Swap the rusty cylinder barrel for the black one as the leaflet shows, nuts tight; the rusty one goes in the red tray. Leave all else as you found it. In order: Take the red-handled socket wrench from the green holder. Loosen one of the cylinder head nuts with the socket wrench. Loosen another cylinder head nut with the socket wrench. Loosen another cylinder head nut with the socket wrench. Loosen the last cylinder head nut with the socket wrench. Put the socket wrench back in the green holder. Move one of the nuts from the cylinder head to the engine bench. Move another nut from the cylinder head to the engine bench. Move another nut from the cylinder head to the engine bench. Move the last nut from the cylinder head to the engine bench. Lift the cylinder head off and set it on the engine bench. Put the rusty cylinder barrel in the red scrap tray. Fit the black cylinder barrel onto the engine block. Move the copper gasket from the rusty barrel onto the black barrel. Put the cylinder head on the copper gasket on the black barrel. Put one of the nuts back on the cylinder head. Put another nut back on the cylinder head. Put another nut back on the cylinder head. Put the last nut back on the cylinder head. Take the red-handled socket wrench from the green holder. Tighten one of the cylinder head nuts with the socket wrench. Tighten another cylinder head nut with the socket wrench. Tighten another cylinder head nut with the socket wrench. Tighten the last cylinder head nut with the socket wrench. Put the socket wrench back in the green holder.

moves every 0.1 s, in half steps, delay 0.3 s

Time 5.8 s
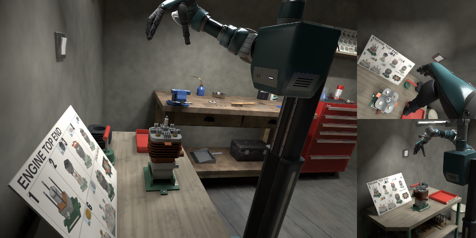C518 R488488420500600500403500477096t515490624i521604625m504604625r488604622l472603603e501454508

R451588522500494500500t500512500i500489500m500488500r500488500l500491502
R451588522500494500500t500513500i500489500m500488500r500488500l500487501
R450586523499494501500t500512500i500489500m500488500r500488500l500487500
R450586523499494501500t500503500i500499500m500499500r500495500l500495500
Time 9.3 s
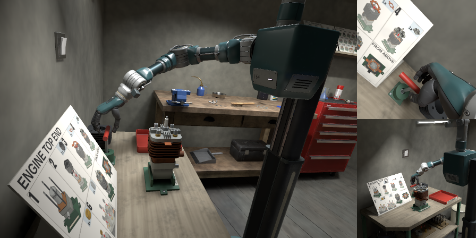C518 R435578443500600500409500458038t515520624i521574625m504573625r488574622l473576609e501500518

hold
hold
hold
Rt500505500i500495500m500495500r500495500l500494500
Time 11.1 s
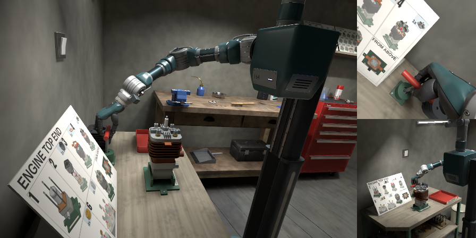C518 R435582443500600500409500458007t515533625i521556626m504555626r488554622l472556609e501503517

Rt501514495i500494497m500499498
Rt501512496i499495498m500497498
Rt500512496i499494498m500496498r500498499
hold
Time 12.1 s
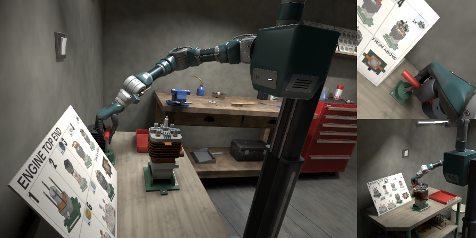C518 R435582443500600500409500458004t516535624i521554625m504555625r487550622l472552609e501503517

R501450499
R504442499500502500500
R509446497500508500500
R514456495500514500500
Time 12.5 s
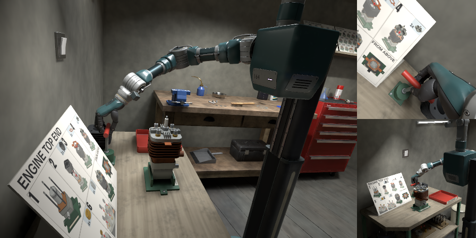C518 R435577443500600500409500458004t516535624i521554625m504555625r487550622l472551609e501500518

R528456492500532497500
R544450488500550497500
R561438483500568497500
R568428479500580497500
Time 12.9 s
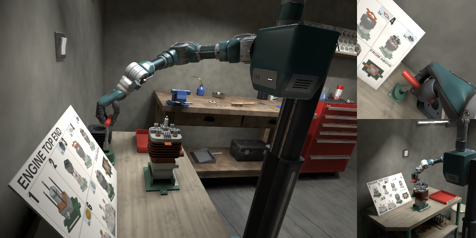C518 R437567442501600500405501469004t516535624i521554625m504555625r487550622l472551609e501496520

R571422479500586497500
R574422479499588496500
R575422480497590497500e472468433
R575424480499588496500e472438427
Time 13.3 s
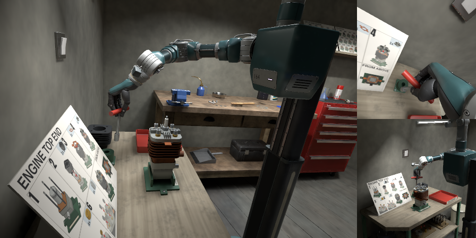C518 R450553439502600498403503522004t516535624i521554625m504555625r487550622l472551609e498493514

R574424482500588497500
R575426483499586499500t499511496m501497499l500499499
R581438483499582499500e496394440
R587450486499576499500e505378448
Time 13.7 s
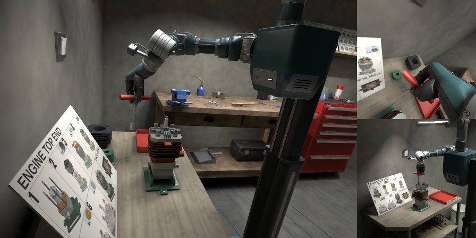C518 R465538435501600494434505575004t516535624i521554625m504555625r487550622l472551609e493484500

R595466489499570499500e511404459
R598484492499562499500e513428468
R586492495499552499500e516434471
R571498496499542499500e517442478
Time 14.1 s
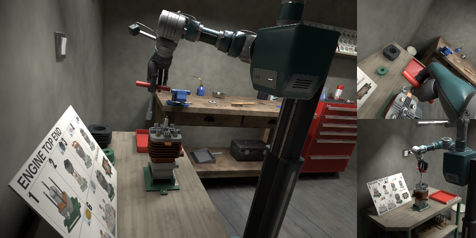C518 R483528432497600492482507598004t516535624i521554625m504555625r487550622l472551609e494465490

R548508495499528499500e513462482
R527514496499516499500e506482486
R511512497e502494493
hold
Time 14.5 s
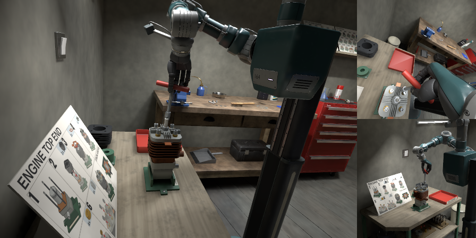C518 R497527432494600492512508599004t516535624i521554625m504555625r487550622l472551609e497453485

Rt498511497i500496499r501498499
hold
hold
R506498497500496497500
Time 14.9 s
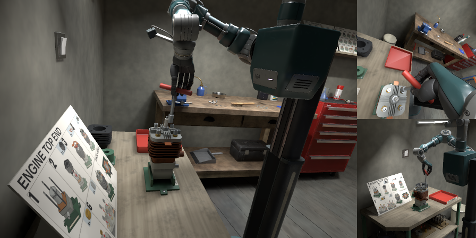C518 R498529432495600492515509598004t516535624i521554625m504555625r487549622l472551609e497452485

R506500497497492494500
R506500497496490493500
R506500497497490494500
R506498497499494496500
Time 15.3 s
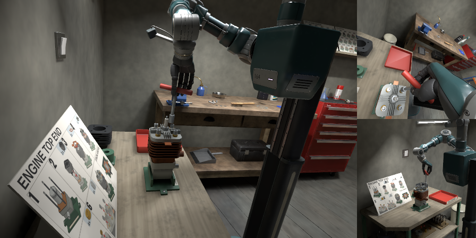C518 R498529432497600491512509599004t516535624i521554626m504555625r488549621l472551609e497452485

Ri499495498r500499500l501500500
hold
hold
R500500500
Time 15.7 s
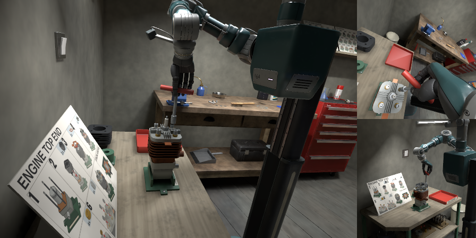C518 R499529431501599490508510599004t516535624i521554626m504555625r488549622l472551609e497453486

R497500500
hold
R501500499
R504502499
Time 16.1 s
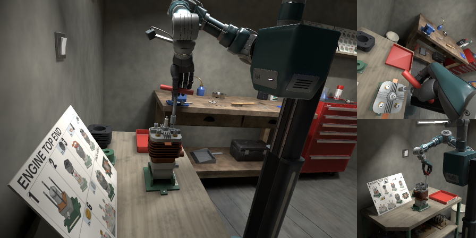C518 R498529431501599490508510599004t516535624i520554625m504555625r488550622l473551609e497453486

R504502499
R503502497
R503504497
R503504497t498511496r500498499
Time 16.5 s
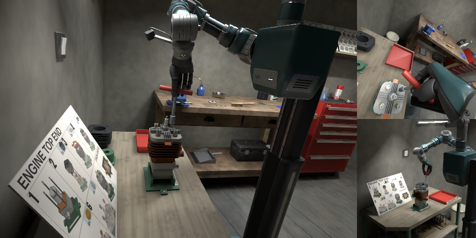C518 R498530432501599490508510599004t516535624i520554625m504555625r488550622l473551609e497453486

R504504499
hold
hold
hold
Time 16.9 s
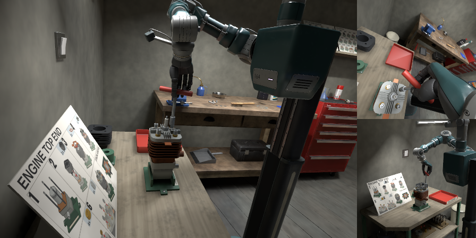C518 R498531431500599490508510599004t516535624i520554625m504555625r488549622l473551609e496454486

R501498499
R501494499
R503490500
R504488499
hold
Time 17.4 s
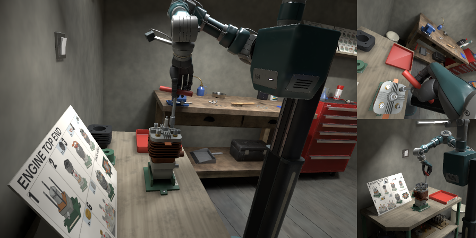C518 R498531431501599490508510599004t516535624i520553625m504555625r487549622l473551609e496454486

hold
hold
R504500499
R509502497t497511497i500496499r500498499l499500500
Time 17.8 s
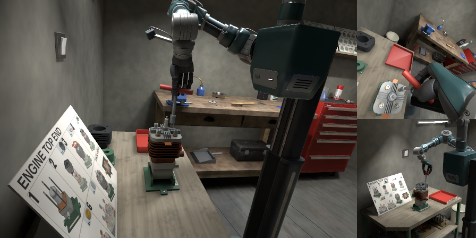C518 R498529432500599490508510599004t516535624i520553625m504555625r487549622l473551609e497453486

hold
R506502497
R501504499
R501504499
R501504499
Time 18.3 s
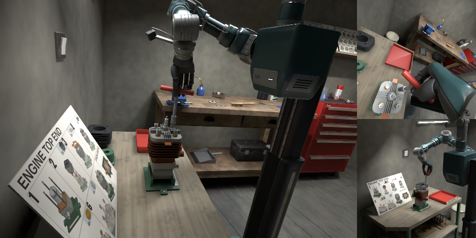C518 R499530431501599490508510599004t515535624i521554626m504555625r487549622l472552609e497453486

R504504499
hold
hold
hold
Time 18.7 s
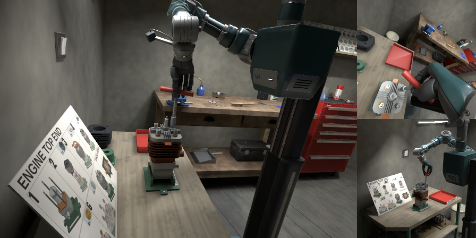C518 R499531431500599490508510599004t515535624i521554626m504555625r487549622l472552609e496454486

R501498499
R501494499m500497499l501499500
R503492497
R503490497
hold
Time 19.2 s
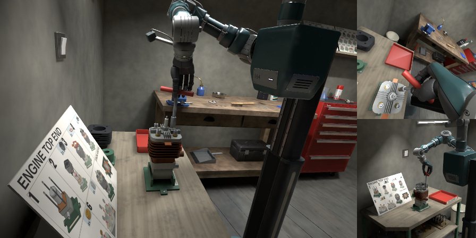C518 R499531431501599490508510599004t515535625i521554626m504555625r487549622l472552609e496454486

hold
hold
R500498497
R499496496
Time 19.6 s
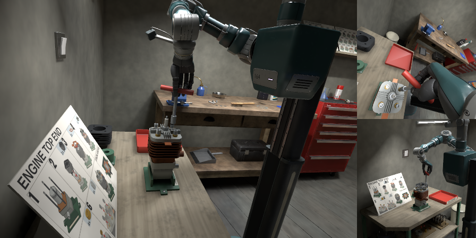C518 R499529431501599490508510599004t515535625i521554626m504555625r487549622l472551609e497453486

R500498497
hold
R503502500
R504504499
R503504497
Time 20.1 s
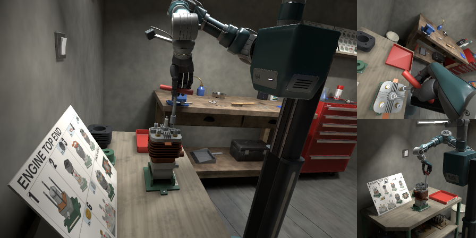C518 R498529431501599490508510599004t515535625i521554626m504555625r487549622l472551609e497453486

R503502497
R501504499
R503504500
hold
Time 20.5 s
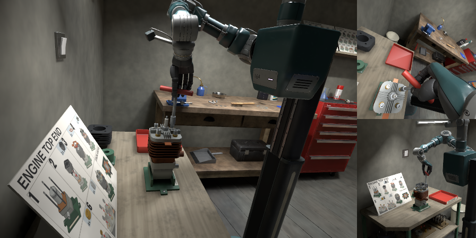C518 R498530431501599490508510599004t515535625i521554626m504555625r487549622l472551609e496454486

hold
R503500497
hold
hold
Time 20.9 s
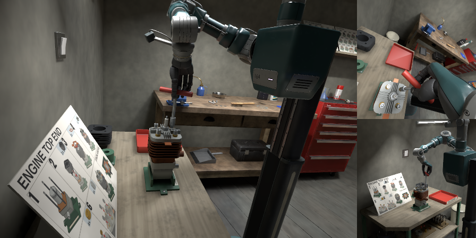C518 R498531431501599490508510599004t515535625i521554626m504555625r487549622l472551609e496454486

hold
R503504500t499520492i500492497m500495498r501497499l500499500
R503508500t501531485i499486493m500492496r501496498l500498499
R503510500t502534483i499484493m501491496
R504508499499496501500i499484493m501490496r501495497l501498499
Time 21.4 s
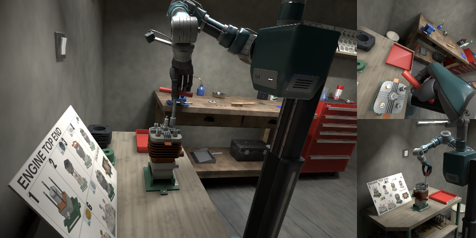C518 R498531431501599490508510599004t515535624i521554626m504555625r487549622l472551609e496454486

R503506497500474500500
R501502499500448500500i497485494
R500498497500420500500t499533483i495486494e506488506
R500498494500402500500
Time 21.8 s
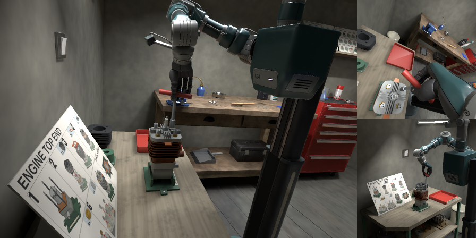C518 R498534431501599489501511599001t518537624i525552625m504554625r487548621l472551609e496456486

R500498494500408500500
R502498496500428500500t498532484i495484493l501497499
R502498496500460500500
R503498497501486501500
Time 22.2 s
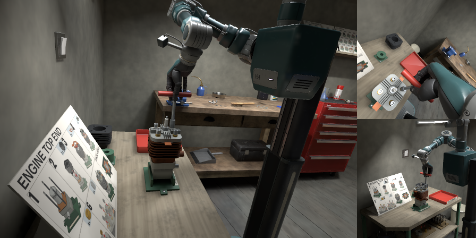C518 R498534431508599492443511582001t518537624i524553625m504553625r487548621l472551609e497454489

R503498497501498501500t497531484i501480491
Ri502479491m502490495r501497499l500501500
R503500497t498524489i502482492m501493496r501498499
Rt499508497i501495498m500497498r500499500l500500501
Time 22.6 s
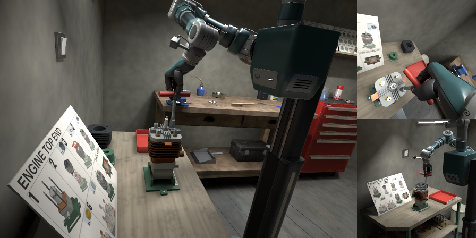C518 R498534431509599494430511570001t517538623i517555626m503554625r488547621l473549608e497453490

Rt500499500i499501500m499500500r500500499l500499500
Ri500502500m500501500r500501500l500501500
Rt500499500i499502500m500502500r500502500l500502499
R504498499t500499500i499502500m500503500r500503500l500503500
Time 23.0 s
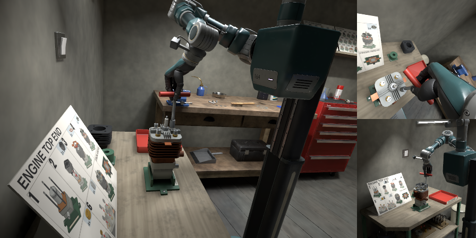C518 R498534431509599494430511570002t517537624i518556626m503554625r488548621l473550609e497453490

Rt499495500i499506500m500507500r500503498l500507500
Rt498488500i501511499m501513499r500519500l499516501
Rt498484500i503514499m501513499r500522501l499520501
Rt498489500i503510500m501511500
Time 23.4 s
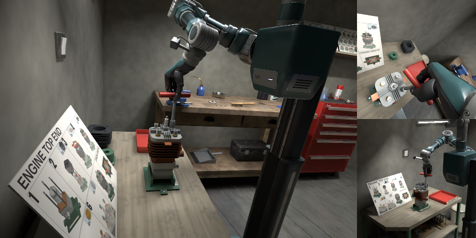C518 R498534430509599494430511570008t518535624i517559626m503557626r488551621l473552608e497453490

Rt499495500r500508500l501510500
Ri501501500r500503500
Ri501500500
hold
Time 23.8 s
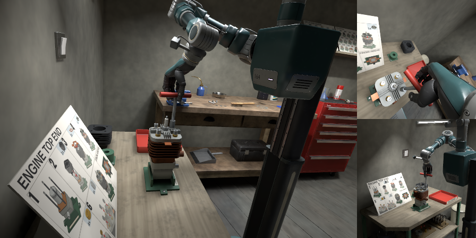C518 R498534430509599494430511570038t515520624i520573625m504573625r488572621l472573609e497453490

R500498497499500496500
R486488488492496477500
R471478478487494457500
R459472475484492446500
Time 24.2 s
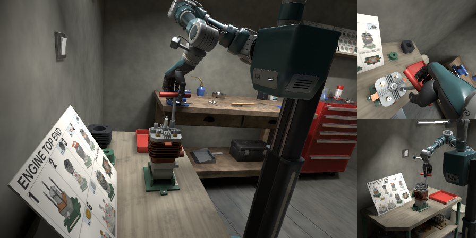C518 R498534430510599493430512570038t515520624i521573625m504573625r488574621l473575609e497453490

R461474474484492446500
R476482481489494466500
hold
hold
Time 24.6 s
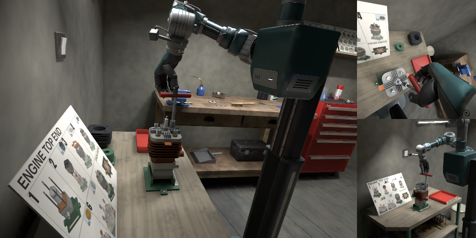C518 R492529426539591486434538565038t515520624i521573625m504573625r488574621l473575609e497457496

R507498499499500501500
hold
hold
R517500451500506500500e494492453
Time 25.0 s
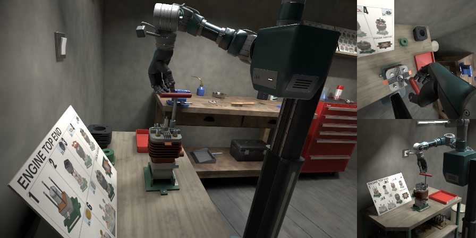C518 R491527425548586484437547563038t515520624i521573625m504573625r488574621l473575609e496460497

R539500410500514500500
R578500420501516501500
R607500472501518501500
R602498546500518500500
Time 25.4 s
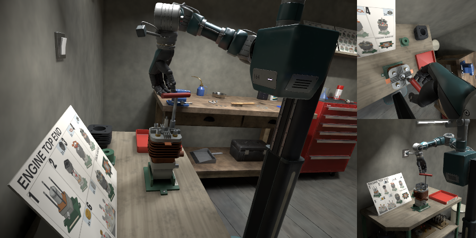C518 R494527416548586481440547565038t515520624i521573625m504574625r487574621l473575609e495459489

R570496596499518499500e517490589
R507498618499518499500e524500618
R450498606499516499500e529512614
R403500557501516499500e516516565
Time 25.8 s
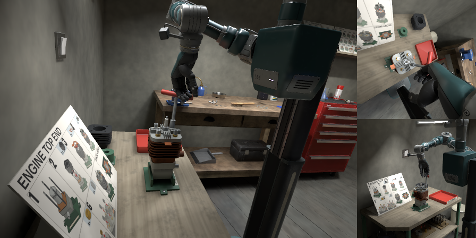C518 R512527420544586476449546572038t515520624i521573625m504573625r488574621l473575609e497456494

R384500500503516500500
R401500437503516500500
R441500396501518501500
R507500386500518503500
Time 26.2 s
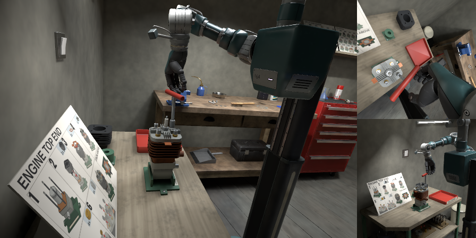C518 R499527435542586471457547577038t515520624i521573625m504573625r488574621l473575609e500458509

R564500402500518503500e490488418
R604496455499516501500
R614496512499516501500
R586498575499518499500
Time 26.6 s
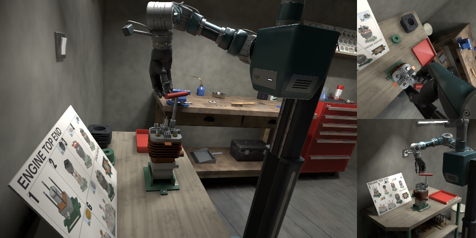C518 R493527413538586466468546583038t515520624i521573625m504574625r488574621l473575609e495459488

R540498611499518499500
R476500614499518499500
R423500588501516499500e525514587
R391500527501516499500e505510523
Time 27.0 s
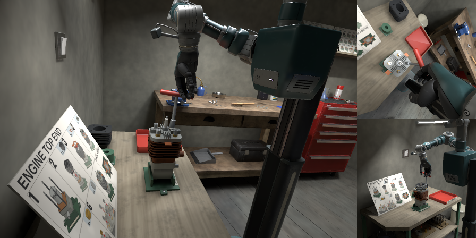C518 R509527420533586462477547585038t515520624i521573625m504573625r488574621l473575609e496456493

R389500468503516500500e484506463
R423500414501516501500e471504417
R471500386501518501500e471502398
R539498393500518503500e483492413
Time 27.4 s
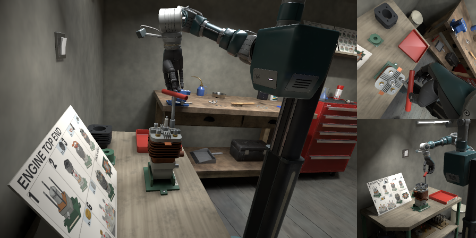C518 R490527432529586457490547588038t515520624i521573625m504574625r488574621l473575609e499459507

R591498427500518503500
R615496490499516501500
R607498547500516500500
R562498596500518500500
